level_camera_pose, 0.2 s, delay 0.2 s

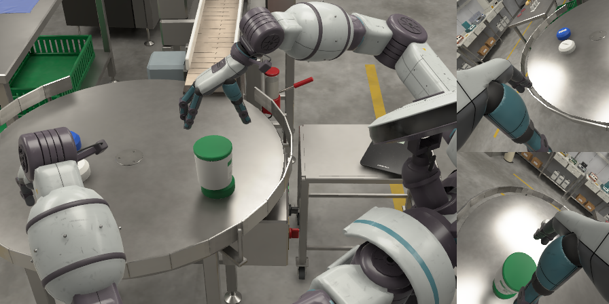R -68 885 1324, 0 100 0, -100 0 -4, 119, tips 22 -14 152, 30 130 153, 6 130 155. L -396 869 985, 0 100 0, 66 0 -75, 119, tips 22 14 152, 30 -130 154, 6 -130 154. Camera 2021, -3 60 80, 100 4 0
R483721581500600500400500496119t500500500i500500500m500500500 L401717496500600500566500425119t500500500i500500500m500500500

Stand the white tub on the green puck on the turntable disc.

R499714580501600501400501496119t500501501
